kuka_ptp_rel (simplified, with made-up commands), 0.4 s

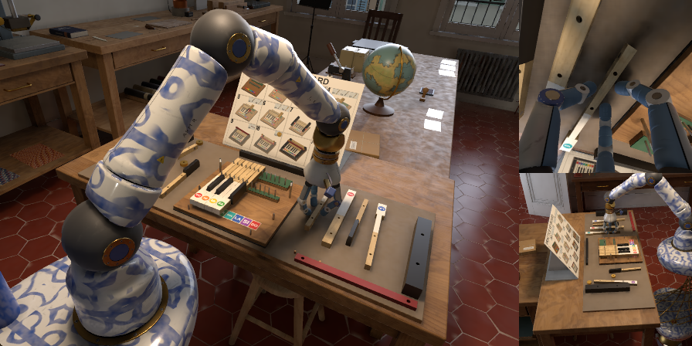R joints 18 36 -8 94 7 51 -119, 515 -202 37, 0 1 -100, 1 100 1, 29, tips 0 -22 147, 20 11 147, -20 11 147. Torso joints 495. Base. Camera -172 -371 585, 75 37 -55, 47 -88 5

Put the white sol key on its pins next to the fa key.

PTP_REL {A1 0.10, A2 0.37, A3 0.10, A4 0.26, A5 0.04, A6 -0.65, A7 -0.07}
GRIP(29.1)
